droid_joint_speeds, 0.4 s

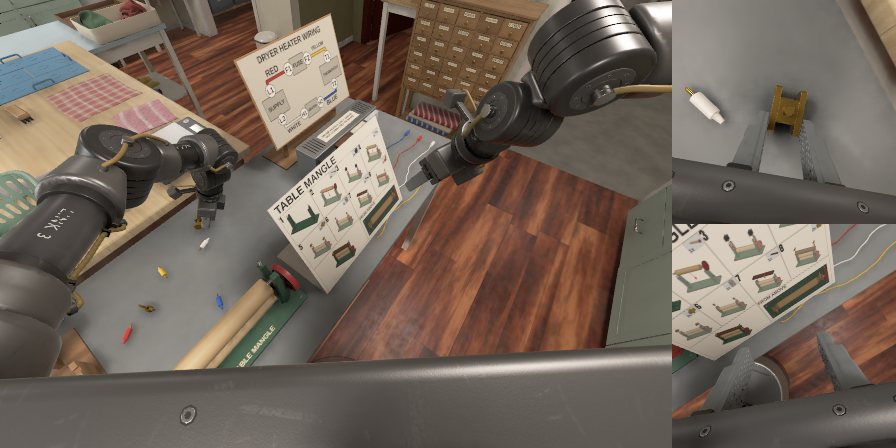R joints 111 42 -101 133 -69 -9 -29, 484 -203 308, 37 21 -91, 49 -87 0, 64. L joints 79 13 -131 45 -69 4 47, 607 387 21, -6 42 -90, 99 14 0, 31. Torso joints 875. Base. Camera 121 -3 693, 56 -3 -83, -5 -100 0

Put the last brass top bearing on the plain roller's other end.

[0.00, 0.00, 0.00, 0.00, 0.00, 0.00, 0.00, 0.42, 0.03, 0.02, 0.02, 0.06, -0.02, -0.02, 0.02, 1.00, 0.000, 0.000, 0.000, 0.000]
